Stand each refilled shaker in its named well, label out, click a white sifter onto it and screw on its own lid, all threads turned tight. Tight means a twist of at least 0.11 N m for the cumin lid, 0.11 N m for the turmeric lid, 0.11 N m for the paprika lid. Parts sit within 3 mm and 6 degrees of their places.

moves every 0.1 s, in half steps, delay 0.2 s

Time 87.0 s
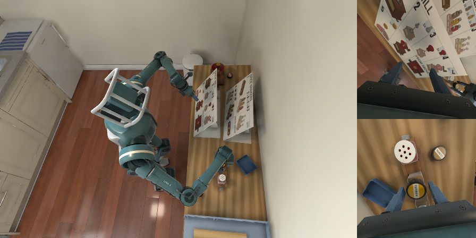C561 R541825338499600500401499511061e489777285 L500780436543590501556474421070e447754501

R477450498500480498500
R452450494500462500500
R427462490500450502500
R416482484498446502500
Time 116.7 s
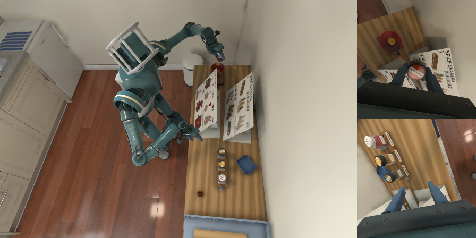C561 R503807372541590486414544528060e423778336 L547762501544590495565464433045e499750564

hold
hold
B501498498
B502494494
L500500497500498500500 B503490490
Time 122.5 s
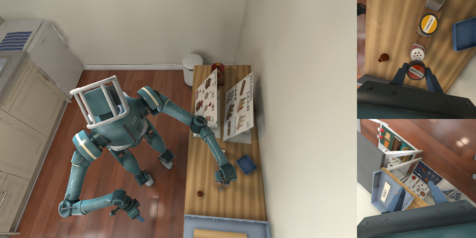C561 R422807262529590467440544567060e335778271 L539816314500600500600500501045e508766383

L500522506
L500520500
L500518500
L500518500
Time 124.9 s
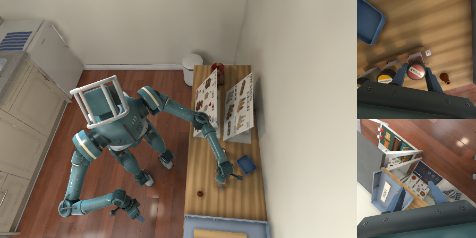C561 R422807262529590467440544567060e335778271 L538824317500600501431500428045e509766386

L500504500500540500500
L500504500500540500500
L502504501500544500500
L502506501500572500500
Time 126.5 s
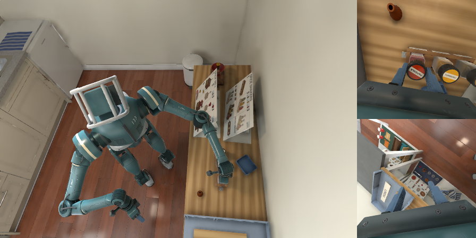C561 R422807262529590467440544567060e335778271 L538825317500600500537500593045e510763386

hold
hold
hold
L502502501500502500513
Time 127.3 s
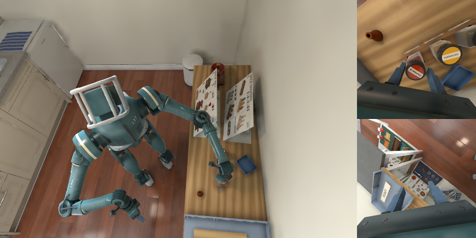C561 R423807262529590467440544567060e335778271 L539825318500600500569500573058e510763387

L500500500500400500500
L499500502499392502500
L499500502499392502500
L500500500500392500500
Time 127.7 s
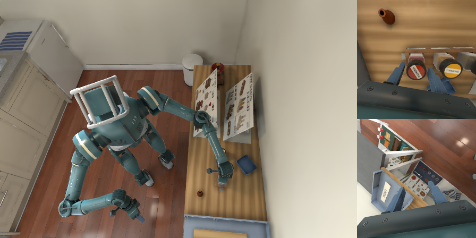C561 R422807262529590467440544567060e335778271 L539825317500600501513499599058e510764386

L501500498500390500500
L500500500500390500500
L500500500500392500500
L500500500500390500500
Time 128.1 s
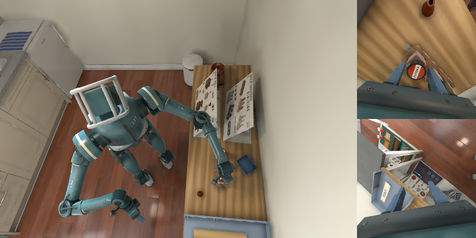C561 R422807262529590467440544567060e335778271 L539825317500600501436499577058e510764386

L500500500500390500500
L500500500500390500500
L500500500498392499500
L500500500498392499500
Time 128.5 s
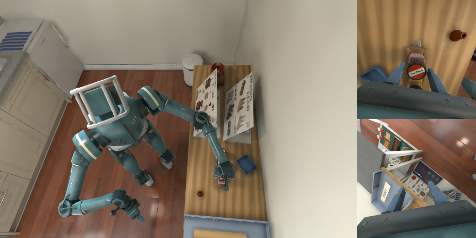C561 R422807262529590467440544567060e335778271 L539825317500600501401500515058e509765386

L500500500499390502500
L500502500499390502500
L500502500500392500500
L500500500500392500500
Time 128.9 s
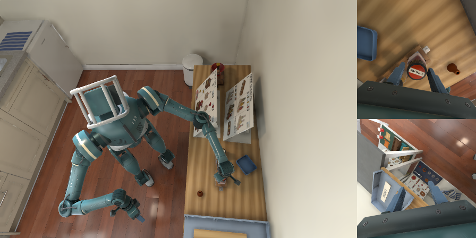C561 R422807262529590467440544567060e335778271 L539825317499600500429499430058e510766386

L500498500499390502500
L500500500499390502500
L500500500500400500483
L500500500500436500500
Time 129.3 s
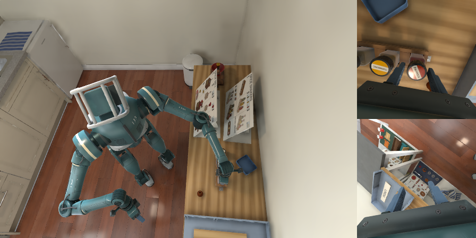C561 R422807262529590467440544567060e335778271 L539825317500600499502499400058e509767387

hold
hold
L500502500500500500500
hold
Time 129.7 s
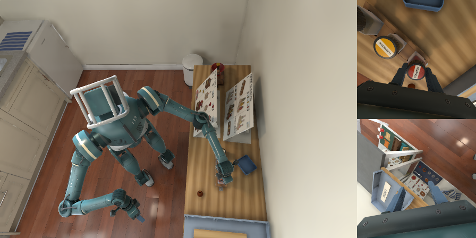C561 R422807262529590467440544567060e335778271 L539825317500600499540499408045e509767387

hold
L500502500500512500500
L500502500500534500500
L500504500500558500500
L500504500501580498500
L500504500501592498500
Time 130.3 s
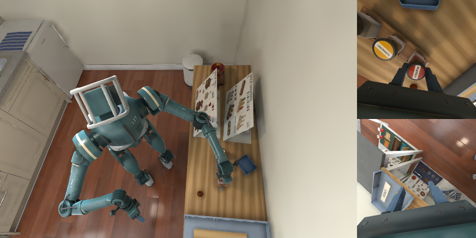C561 R422807262529590467440544567060e335778271 L539825317500600499524499403045e509767387

L500502500501596498500
L502502501501596498500
L502502501501596498500
L502502501501594498500
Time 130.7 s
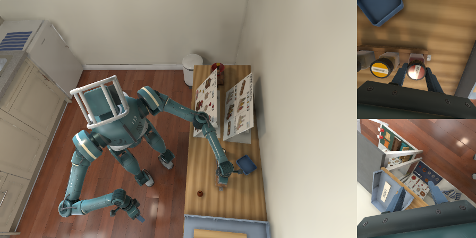C561 R422807262529590467440544567060e335778271 L538825317500600500458500409045e510766387

L502502501501596498500
L502504501501596498500
L502504501499596497500
L502502501500594496500
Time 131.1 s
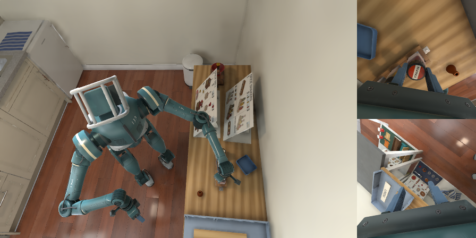C561 R422807262529590467440544567060e335778271 L538825317500600500409499460045e510765387

L502502501500594496500
L502504501501596496500
L503504499501594496500
L503502499499594497500
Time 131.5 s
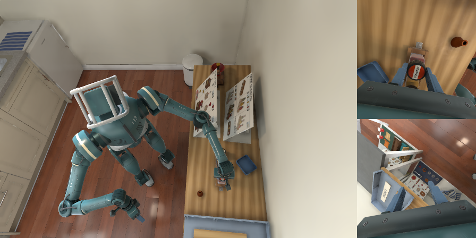C561 R422807262529590467440544567060e335778271 L538825317500600499402500521045e510765387

L503502499499594497500
L503502499499594497500
L503502499499596497500
L501502496499596497500
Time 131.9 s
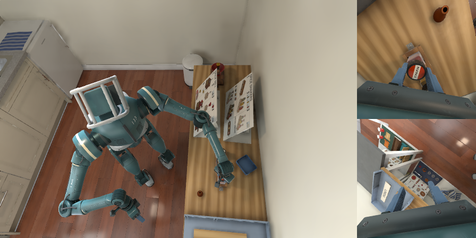C561 R422807262529590467440544567060e335778271 L538825318499600500446500584045e510764387

L501502496497584497500
L501502498497568497500
L501502498498560499500
L501502498500556500500
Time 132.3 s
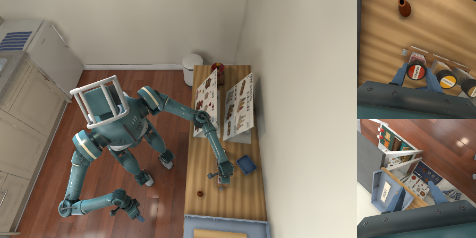C561 R422807262529590467440544567060e335778271 L538825318500600500503500600045e510763387

L501502498498556499500
L501504498498556499500
L501504498500542500500
L500502500500522500500
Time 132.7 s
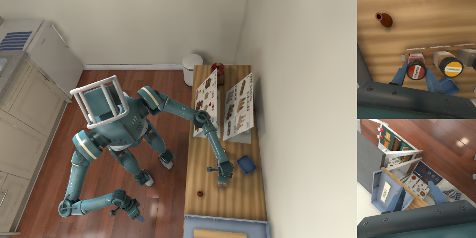C561 R422807262529590467440544567060e335778271 L539825317500600499549501587046e510763387

hold
hold
L497502503500502500515
hold
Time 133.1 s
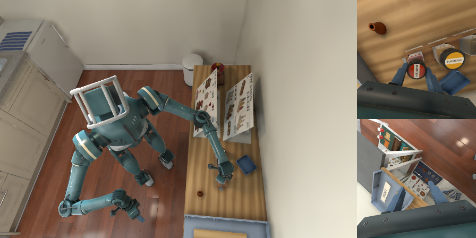C561 R422807262529590467440544567060e335778271 L539825317500600499560501580045e510763387

hold
hold
L501496498
L500480500
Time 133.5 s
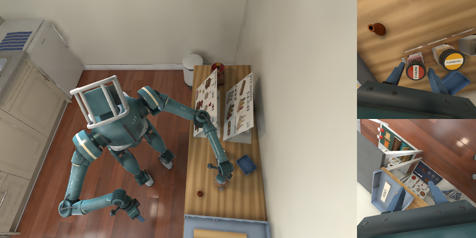C561 R422807262529590467440544567060e335778271 L539826317500600499560501580060e510763387

L497460503499504497500
L489446513492514488500
L478442526484522479500
L464454540481526476500
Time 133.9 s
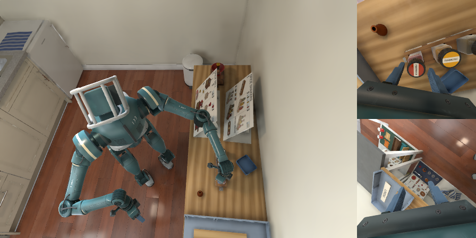C561 R422807262529590467440544567060e335778271 L538821317501600498561501579060e511761388

L455468547481528476500
L451476550482528474500
L450478549484528475500
L457480542487522478500
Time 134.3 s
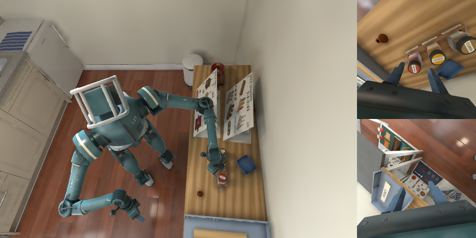C561 R422807262529590467440544567060e335778271 L531811325517597484575498566060e517758409

L470486529493516485500
L484492515497510490500
L494498504
hold
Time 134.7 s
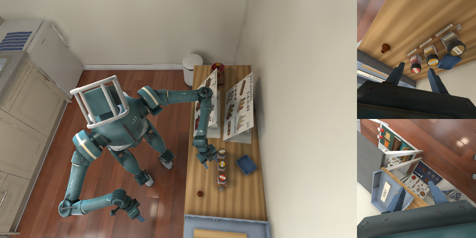C561 R422807262529590467440544567060e335778271 L522807334529591471584491553060e517757425

hold
hold
hold
hold
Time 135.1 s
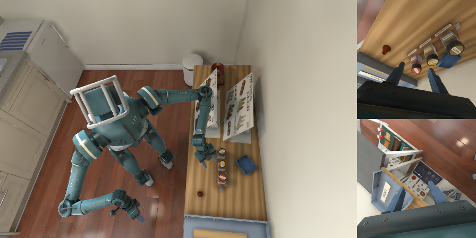C561 R422807262529590467440544567060e335778271 L521806335530591470585489552060e517757425

hold
hold
hold
hold
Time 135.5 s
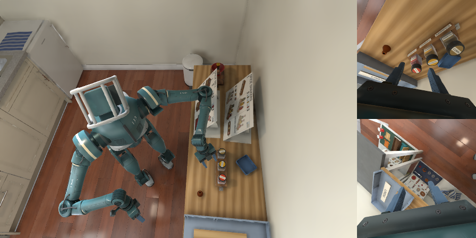C561 R422807262529590467440544567060e335778271 L521806335530591470585490552060e517757425

hold
hold
hold
hold
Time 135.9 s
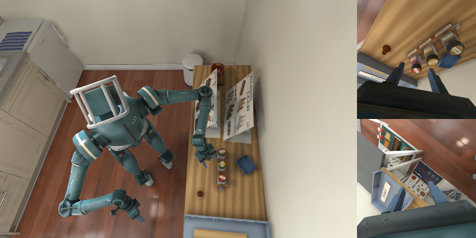C561 R422807262529590467440544567060e335778271 L521806335530591470585490552060e517757425

done
